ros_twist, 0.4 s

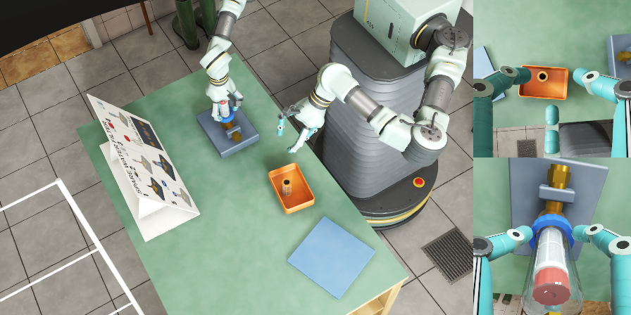R 615 -120 127, 0 0 -100, 93 -38 0, 52, tips 0 -34 147, 30 17 147, -30 17 147. L 541 174 252, 54 -5 -84, 35 -90 28, 55, tips 0 36 146, 31 -18 147, -31 -18 146. Camera 1020 938 1603, -20 -50 -84, -87 49 -9

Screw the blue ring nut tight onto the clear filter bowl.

right_twist: {linear: {x: 0.001, y: 0.000, z: 0.002}, angular: {x: 0.00, y: 0.00, z: 0.18}}
right_gripper: {position: 0.052}
right_thumb: {thumb_x: 0.000, thumb_y: 0.000, thumb_z: 0.000}
right_index: {index_x: 0.000, index_y: 0.000, index_z: 0.000}
right_middle: {middle_x: 0.000, middle_y: 0.000, middle_z: 0.000}
left_twist: {linear: {x: 0.000, y: 0.000, z: 0.000}, angular: {x: 0.00, y: 0.00, z: 0.00}}
left_gripper: {position: 0.056}
left_thumb: {thumb_x: 0.000, thumb_y: 0.000, thumb_z: 0.000}
left_index: {index_x: 0.000, index_y: 0.000, index_z: 0.000}
left_middle: {middle_x: 0.000, middle_y: 0.000, middle_z: 0.000}
